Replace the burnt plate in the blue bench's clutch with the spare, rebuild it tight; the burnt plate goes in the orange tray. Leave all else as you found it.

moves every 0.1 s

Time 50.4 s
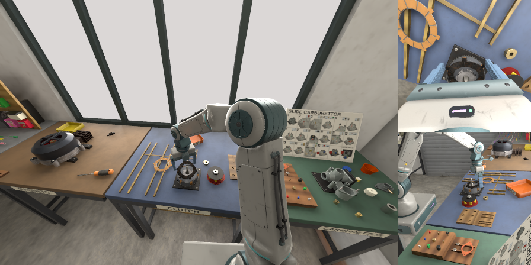C538 R481646366500600500592500540098e530541308

hold
hold
hold
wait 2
R499496500500504500500
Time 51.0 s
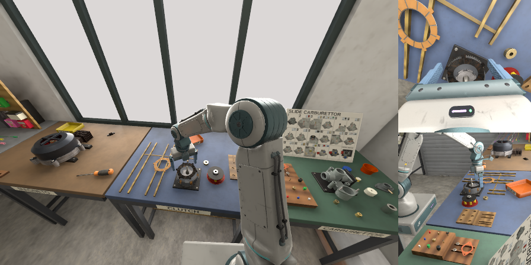C538 R481646366500600500592500540110e530540308

R498493500500510500500
R497493499500516500500
R496496499500519500500
R497499499500513500500
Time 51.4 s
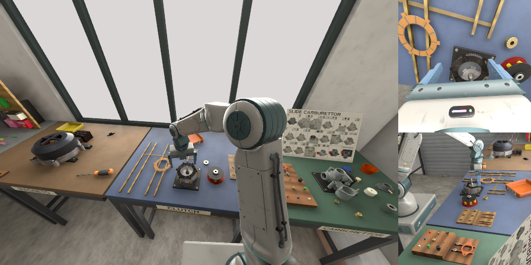C538 R479644365500600500599500517110e528540306

R499500500500505500500
hold
hold
R498500499500509500460
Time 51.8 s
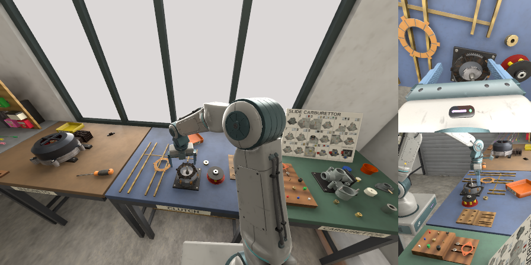C538 R479644365500600500599500513110e527540306

R497500499500520500460
R495500498500531500460e495500498
R494501498500538500460
R494503499500539500460
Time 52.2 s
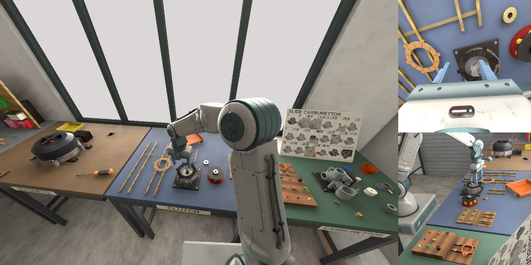C538 R477644365500600500594500465052e525540305

R494504499500535500500
R497505499500522500500
R499506499
R500505500
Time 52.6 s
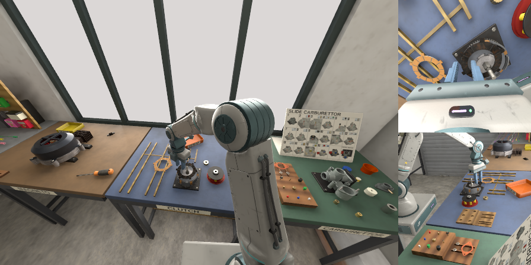C538 R475646364500600500581500441030e522540305

R500502500500500500500
hold
hold
R501500500500500500484
hold
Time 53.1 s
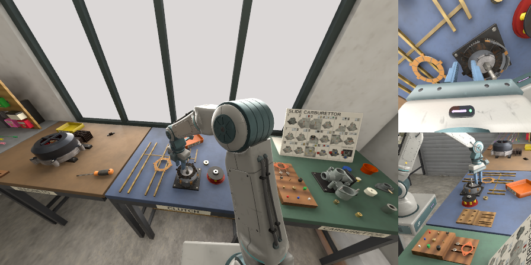C538 R475647364500600500581500441021e522540305

R500500500
hold
hold
hold
R500492500
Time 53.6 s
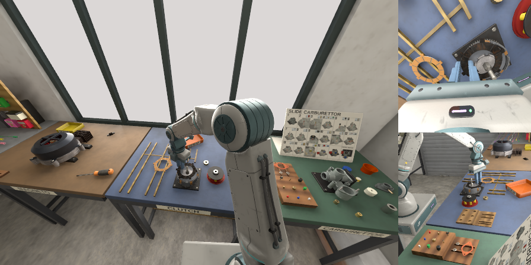C538 R475647364500600500581500441018e522540305

R500483500
R500472500
R500465501500499500500
R501465503500496500500
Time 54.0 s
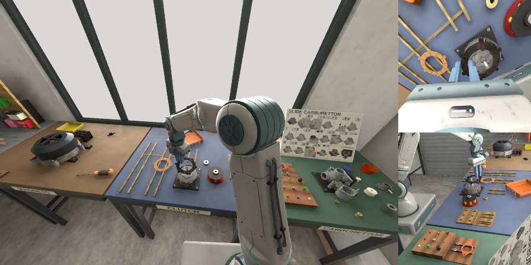C538 R475634365500600500582500442018e523537301

R501469509500491500500
R501481525499477499500
R502493541499462497500
R502500552499454497500
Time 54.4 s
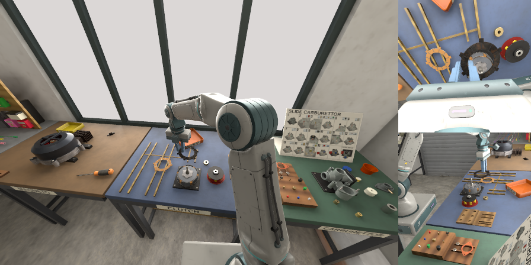C538 R476627377503600499598497481018e524540306

R502500554500450497500
R503500555501448497500
R503500556502448497500
R503499556502448498500
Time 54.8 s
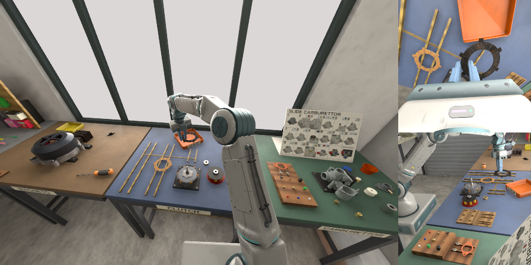C538 R477627402506600504583493555018e523554324

R502500555502448498500
R502505554503449498500
R502513551504453499500
R502525539503464499500
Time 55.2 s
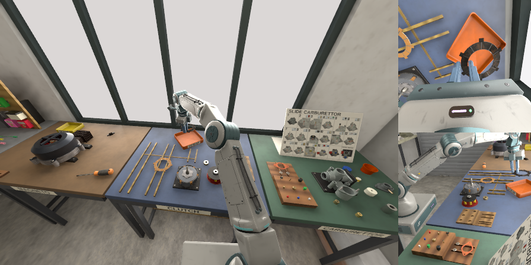C538 R479631424503599510526489596018e520573339

R501535524502477499500
R498532511502489500500
R499521503
R500509500
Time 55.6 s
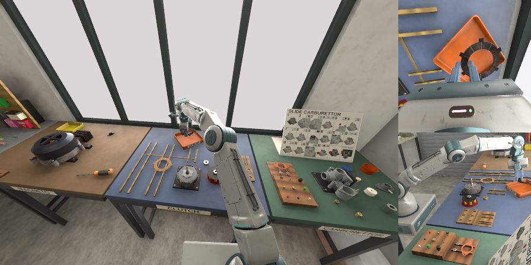C538 R479643428502599512512488599018e519581343

R500503500
hold
hold
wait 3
R502502496499499500500e507498500
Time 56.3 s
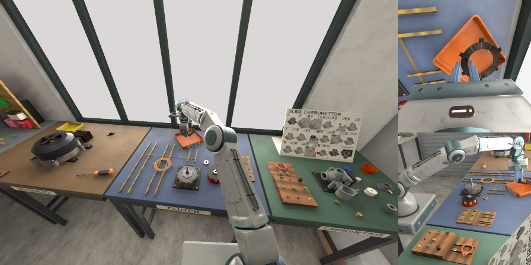C538 R479644428502599512512488599018e520581343

R503506492
R505511489498500500500
R505515488497500501500
R504519492
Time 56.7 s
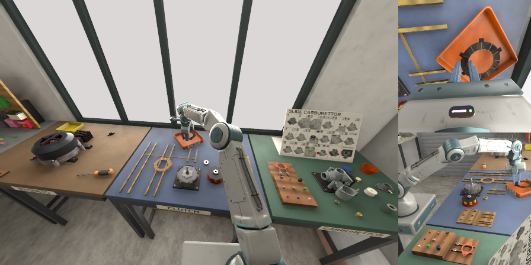C538 R481648424501600509511491599018e524578343

R501520497
R500517500
R500511500
R500505500
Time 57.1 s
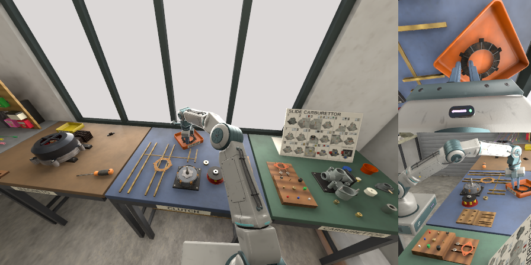C538 R481656423501600508511491599018e525580344

R500501500
hold
hold
R500499500500500500510
R500499500500500500507
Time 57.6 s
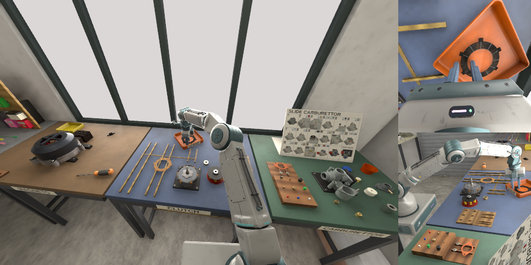C538 R481656423501600509512491599028e525580344

hold
hold
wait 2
R500492500500503500500
R500483499500507500500
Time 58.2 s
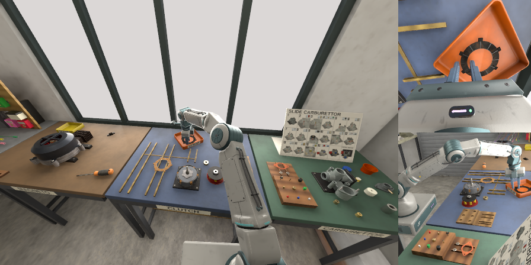C538 R481654423501600508513492599025e525580343

R497470494499514500500
R493463486498521500500
R484470470498526501500
R476484455497528501500
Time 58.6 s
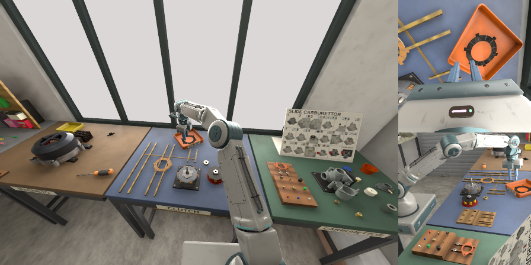C538 R478642419502600507536493593025e522571338

R472494447497529501500
R470499445498529501500e494470475
R471500444498529502500
R471502445498528502500
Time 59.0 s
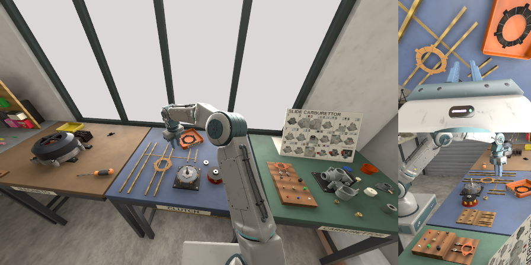C538 R464640393502600502576497565025e519558327

R476513455498523502500
R483524469498517501500
R492526485499509501500
R497520494500503501500
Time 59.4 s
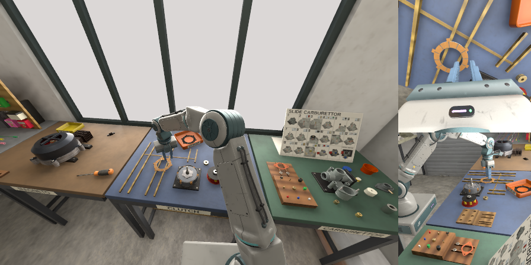C538 R456648379500600500590500543025e515554322

R500510499
hold
hold
hold
hold
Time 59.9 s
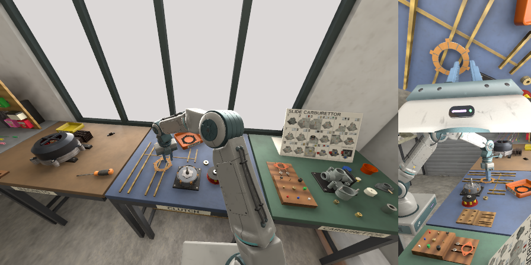C538 R456651378500600500590500543025e515555323

hold
hold
R502505501500502500511
R503509503500503500500
R502511503
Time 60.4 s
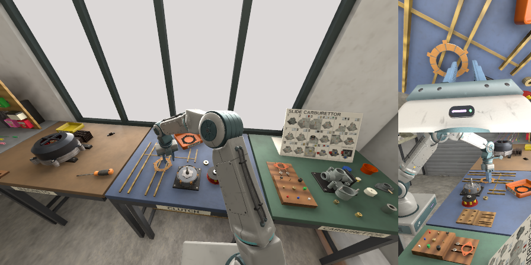C538 R457653379500600500591500541036e515556323

R501510501500501500500
R500507500500501500500
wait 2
R501499500
hold
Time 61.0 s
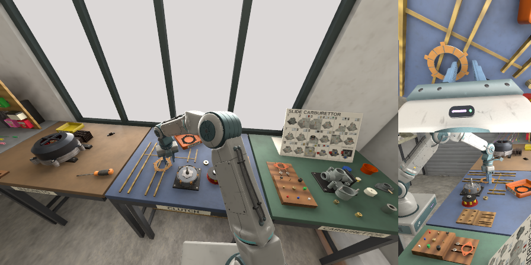C538 R457656379500600500592500540036e514557324

hold
R500500500500500500479
hold
hold
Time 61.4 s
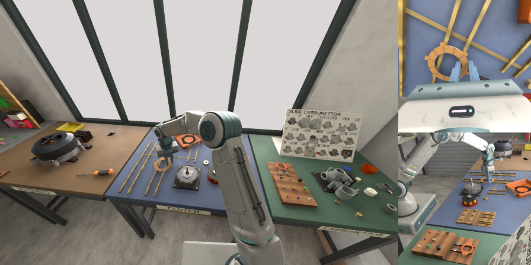C538 R457656379500600500592500540018e514557324

hold
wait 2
R500491500
R500481500
R500469500
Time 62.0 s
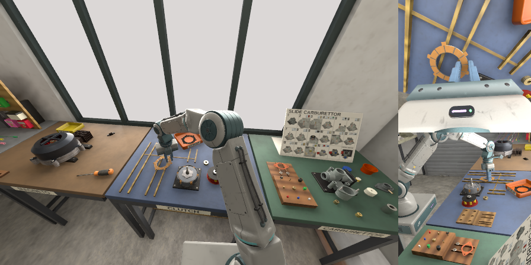C538 R457650379500600500592500540018e515555323

R501461499
R502456499
R506457496
R520466489
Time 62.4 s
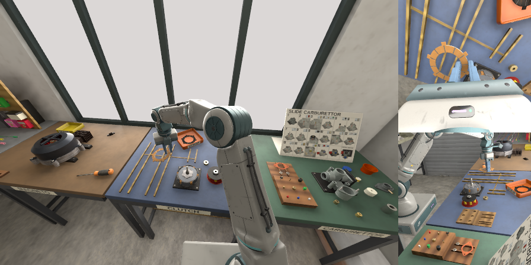C538 R459632378499600500592500540018e518549317

R535478480500501499500
R545489475
R549497472
R551501471499501500500
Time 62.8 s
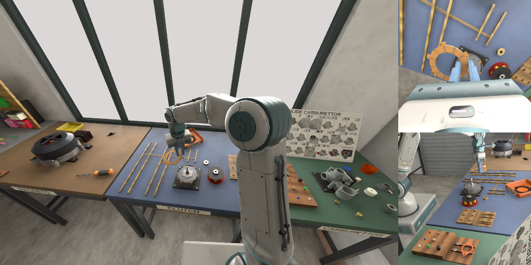C538 R476628369500600501592500539018e528538303

R549502473
R539508479
R527517485
R514527492
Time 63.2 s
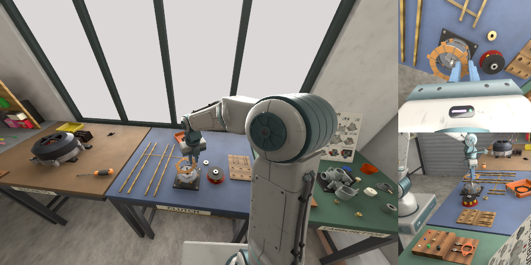C538 R494633359500600500592500538018e534532292

R505534498
R500530500e501508517
R499521500e502506513
R500514500
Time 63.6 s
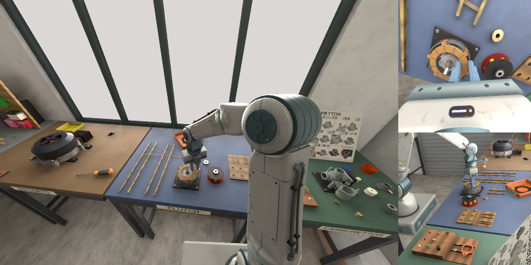C538 R494644359500600500592500538018e535535297

R500510500
R500506500
hold
hold
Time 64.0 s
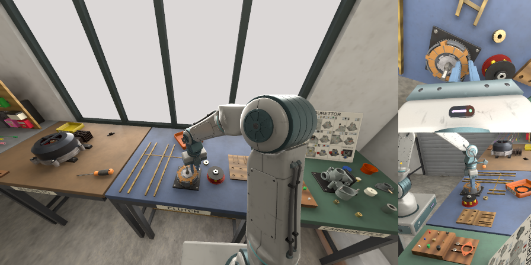C538 R494647359500600500592500538018e535535299

R500500500500500500510
R500500500500500500507
hold
hold
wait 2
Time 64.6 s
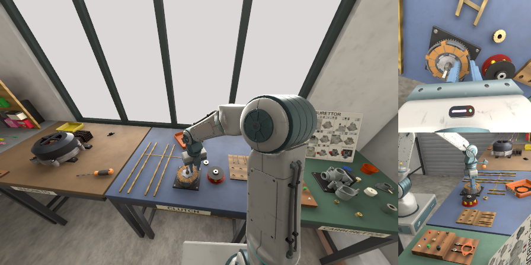C538 R494647359500600500592500538025e535535299

R500493500
R500485500
R502473500500499500500
R507466500500497500500
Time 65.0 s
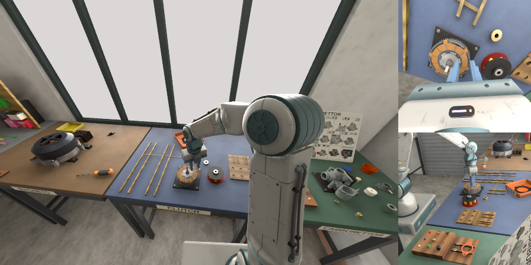C538 R495640359500600500592500539025e535534295

R522472499500489500500
R537484498500480500500
R549495498500473500500
R553504497500471500500
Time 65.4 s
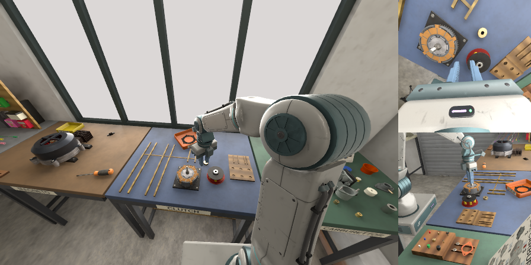C538 R509632358500600501578500562025e539530286

R542518498499476500500
R527529499499484499500
R513528500500492499500
R505519499
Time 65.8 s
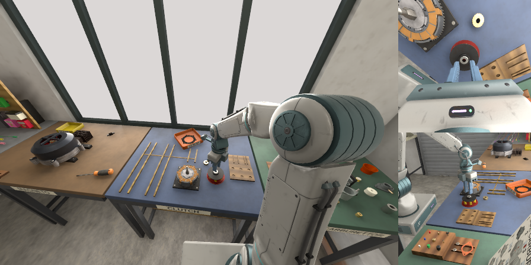C538 R522642357500600500560500580025e543531288

R501509499
hold
hold
hold
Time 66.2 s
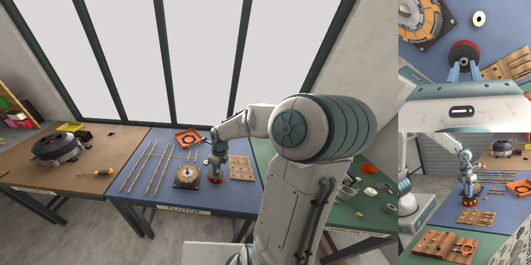C538 R523644357500600500560500580025e543532290

R500500501500500500540
R500500500500500500540
R500500500500500500540
R500500500500500500540
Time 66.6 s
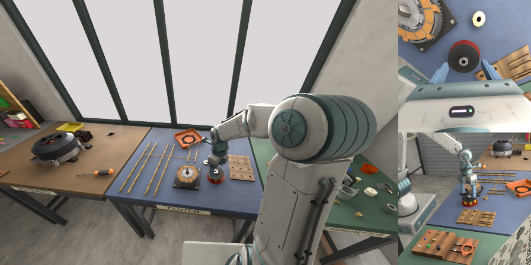C538 R523644357500600500560500580095e543532290

R500500500500500500530
hold
hold
hold
R500507500
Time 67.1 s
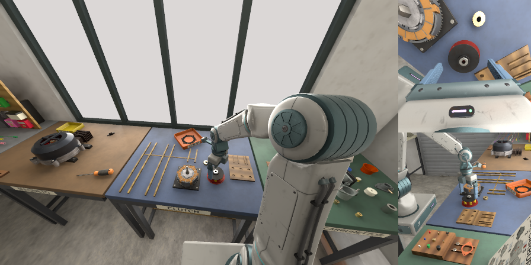C538 R523644357500600500560500580110e543532290

R500514501
R500520501
R499522500
R500520500
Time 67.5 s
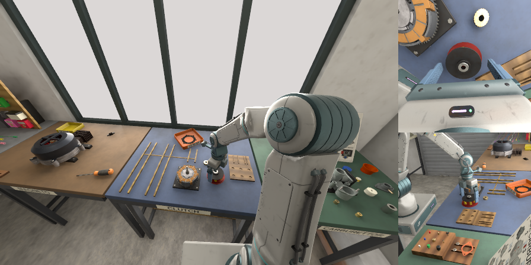C538 R523652358500600500560500580110e544534295

R500515500
R500508500
R500503500
hold
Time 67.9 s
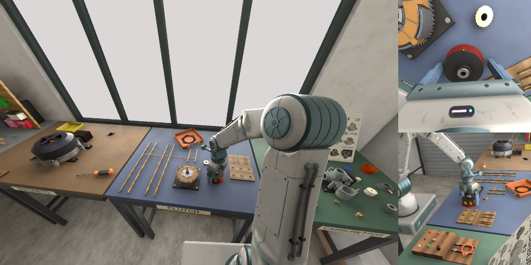C538 R523656358500600500560500580110e544535298

hold
R500500499500500500476
hold
hold
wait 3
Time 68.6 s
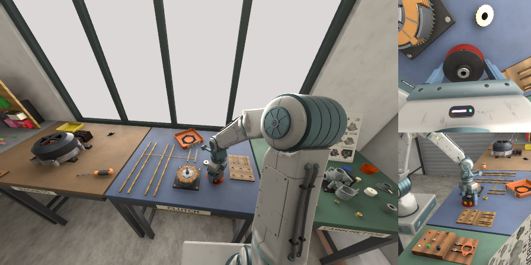C538 R523656357500600500560500580090e544535298

R500495500
R500489500
R500480500
R500472501
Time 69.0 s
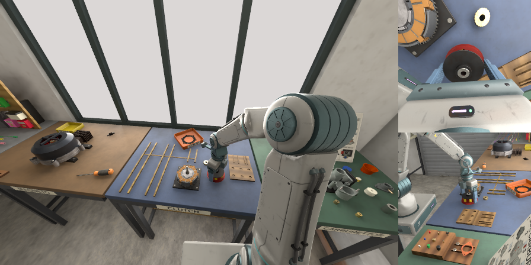C538 R523650357500600500560500580090e544534295

R500467500
R500465500
R498465500
R493466500
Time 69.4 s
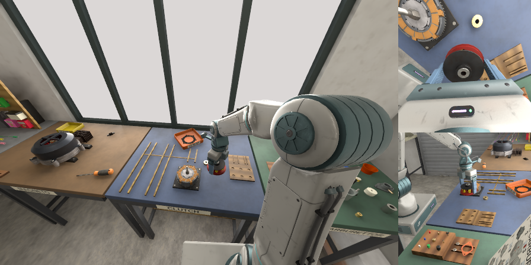C538 R522637357500600500560500580090e542530285

R481473499
R468482498
R458492497
R453497497
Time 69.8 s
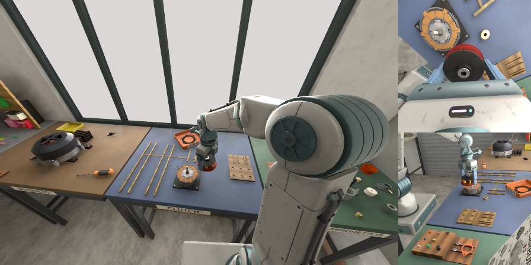C538 R507629356500600500560500580090e539530283

R452499497
R453500497
R462503497
R472507498
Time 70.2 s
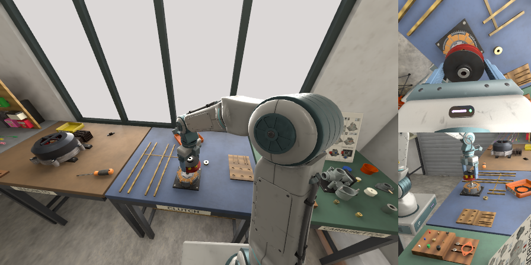C538 R489630355501600500560500580090e535532290

R485515499
R495521500
R500519500e502505512
R500513500
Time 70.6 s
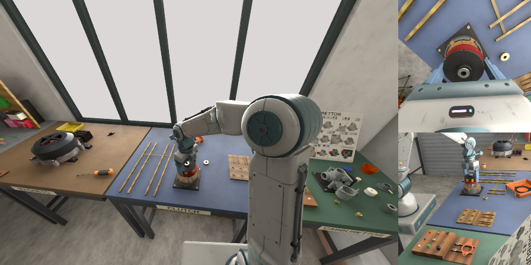C538 R486638355500600500560500580090e534534296

R501506500
hold
hold
hold
R500500500
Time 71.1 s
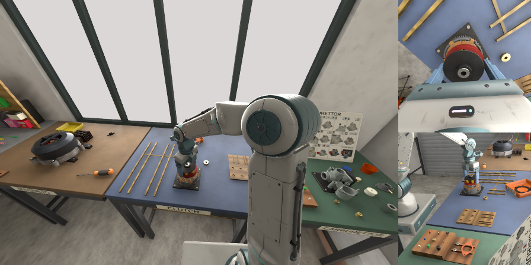C538 R486639355500600500560500580090e534534297

R499501500
R499502500
R500503500
hold
